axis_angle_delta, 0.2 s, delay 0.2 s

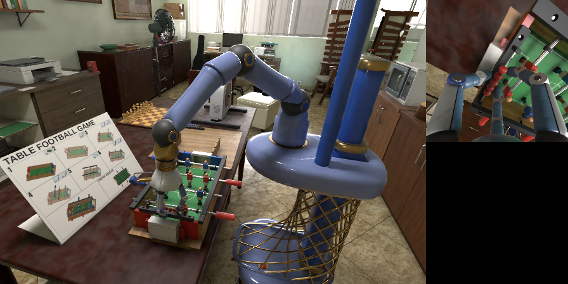R 403 478 98, 0 10 -100, 4 -99 -10, 33, tips 0 -19 144, 23 14 147, -24 14 147. Base. Camera 130 980 620, 23 -86 -45, -96 -27 3

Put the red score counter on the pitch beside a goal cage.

position: 0.1 -0.3 -0.1; rotation: -1.00 0.02 -0.08 0.5; gripper: 1.6; thumb: 0.0 1.1 -0.6; index: 0.0 0.0 0.0; middle: 0.0 -0.1 0.0
base: 0.0 -0.1 0.0
